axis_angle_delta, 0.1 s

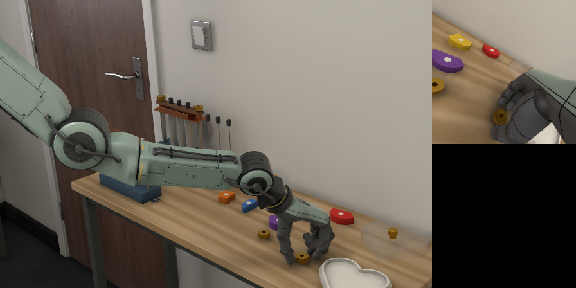R 718 -282 21, 0 0 -100, 98 -20 0, 40, tips 19 26 149, 31 85 150, 8 86 150, -13 48 80. Base. Camera -97 -1155 749, 53 77 -36, 81 -58 -5

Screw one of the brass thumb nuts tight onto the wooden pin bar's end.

position: 0.0 0.0 0.0; gripper: 3.6; thumb: 0.0 0.4 0.0; index: 0.0 -0.5 0.0; middle: 0.0 -0.2 0.0; ring: 0.0 -0.1 0.0
base: 0.0 0.0 0.0
